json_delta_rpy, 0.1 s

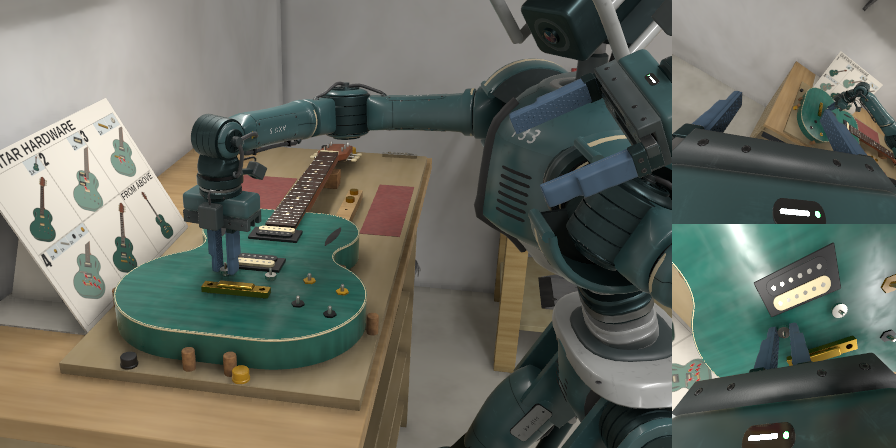R 540 -73 90, 0 -1 -100, -94 35 0, 17. L 180 347 411, 89 -7 -46, 5 -97 24, 110. Base. Camera 357 994 616, 1 -92 -39, -100 -1 1

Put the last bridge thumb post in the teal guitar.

{"right": {"position": {"x": -0.4, "y": -0.2, "z": -0.5}, "rotation": {"roll": 0.0, "pitch": 0.0, "yaw": 4.5}, "grip": 0.29}}
